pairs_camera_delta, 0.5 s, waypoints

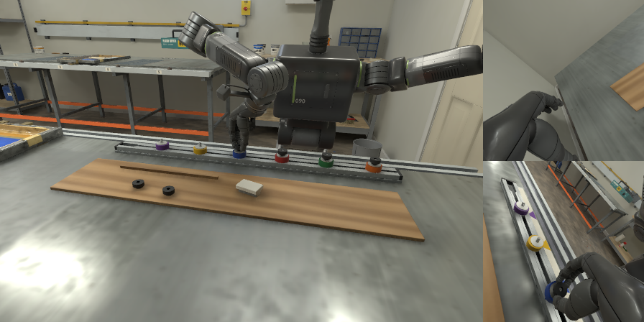R -4 -45 783, -2 91 42, -44 -39 81, 19, tips 15 30 124, 24 63 126, 6 63 125, -10 43 56, -22 42 51. L 563 -231 533, -2 91 42, 20 -41 89, 96, tips 15 12 123, 21 -106 124, 4 -106 125, -13 -107 122, -28 -104 102. Base. Camera 337, 2 -91 -42

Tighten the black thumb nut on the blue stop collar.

R: position x=+0 y=+0 z=+0 rotation rx=+0.2 ry=-3.9 rz=-1.8 grip=+3 thumb thumb_x=+0 thumb_y=-2 thumb_z=+0 index index_x=+0 index_y=+1 index_z=+0 middle middle_x=+0 middle_y=+1 middle_z=+0 ring ring_x=+0 ring_y=+0 ring_z=+0 little little_x=+1 little_y=+0 little_z=+0 | L: position x=+0 y=+0 z=+0 | base forward=+0 left=+0 turn_left=+0.0
